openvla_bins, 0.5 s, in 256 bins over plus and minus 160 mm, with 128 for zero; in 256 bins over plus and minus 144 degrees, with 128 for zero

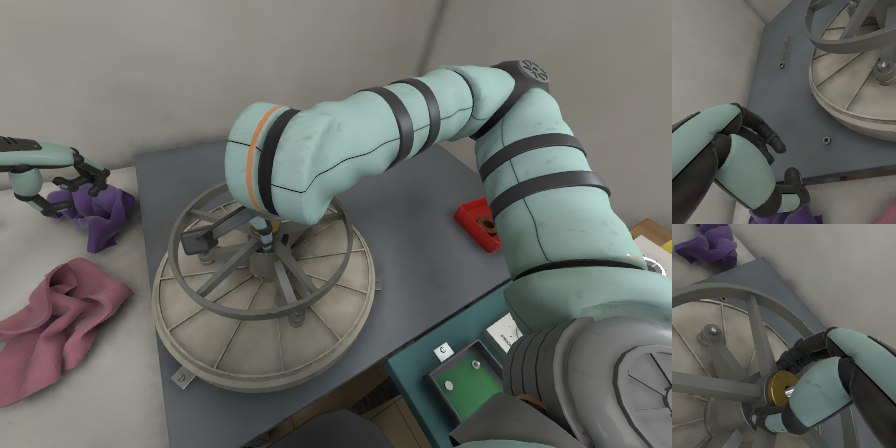R -106 6 370, -10 65 75, -45 -71 54, 40, tips 14 12 105, 20 63 105, 6 64 106. L -359 -30 370, -11 65 75, -51 61 -60, 11, tips 15 -23 90, 14 -56 92, 5 -37 62. Base. Head -30 38. Camera 435, 11 -65 -75

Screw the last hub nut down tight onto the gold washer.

128 128 128 128 128 128 215 127 118 128 128 140 128 127 140 128 128 128 128 128 128 128 35 128 128 128 128 128 128 128 128 128 128 128 128 128 128
